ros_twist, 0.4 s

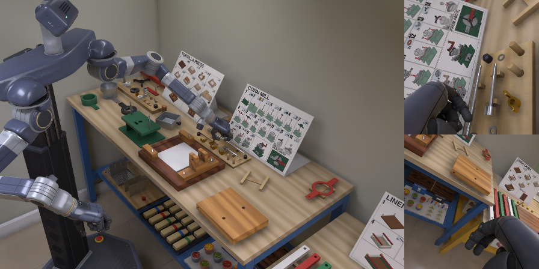R 391 -373 207, 0 0 -100, 71 71 0, 44, tips 15 17 124, 24 77 125, 6 77 126, -10 40 66, -21 39 59. L 526 490 50, -2 22 -97, -98 -19 -2, 7, tips 18 -31 106, 18 -63 108, 7 -44 74, -10 -40 66, -21 -39 60. Base. Camera 1046 -1105 1172, -31 78 -54, 93 37 1

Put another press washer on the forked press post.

right_twist: {linear: {x: 0.001, y: 0.000, z: 0.000}, angular: {x: 0.00, y: 0.00, z: 0.00}}
right_gripper: {position: 0.044}
right_thumb: {thumb_x: 0.000, thumb_y: 0.000, thumb_z: 0.000}
right_index: {index_x: 0.000, index_y: 0.000, index_z: 0.000}
right_middle: {middle_x: 0.000, middle_y: 0.000, middle_z: 0.000}
right_ring: {ring_x: 0.000, ring_y: 0.000, ring_z: 0.000}
right_little: {little_x: 0.000, little_y: 0.000, little_z: 0.000}
left_twist: {linear: {x: 0.000, y: -0.001, z: -0.056}, angular: {x: 0.00, y: 0.00, z: 0.00}}
left_gripper: {position: 0.007}
left_thumb: {thumb_x: 0.000, thumb_y: 0.000, thumb_z: 0.000}
left_index: {index_x: 0.000, index_y: 0.000, index_z: 0.000}
left_middle: {middle_x: 0.000, middle_y: 0.000, middle_z: 0.000}
left_ring: {ring_x: 0.000, ring_y: 0.000, ring_z: 0.000}
left_little: {little_x: 0.000, little_y: 0.000, little_z: 0.000}
cmd_vel: {linear: {x: 0.000, y: 0.000}, angular: {z: 0.000}}
